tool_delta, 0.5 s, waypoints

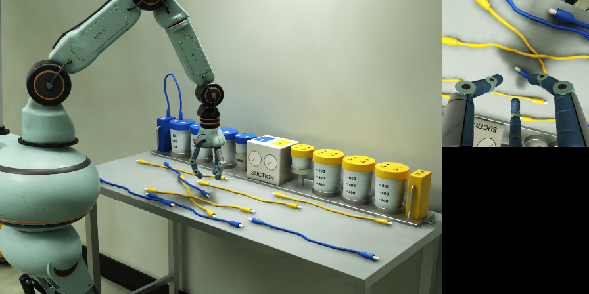R -28 598 1831, 2 100 -4, -60 5 80, 51, tips 0 -33 147, 29 16 147, -29 17 147. Base. Camera 676, 0 27 96, 100 0 0

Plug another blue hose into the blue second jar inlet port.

R500500500500500500481t500500500i487493500m512493500 B500500500
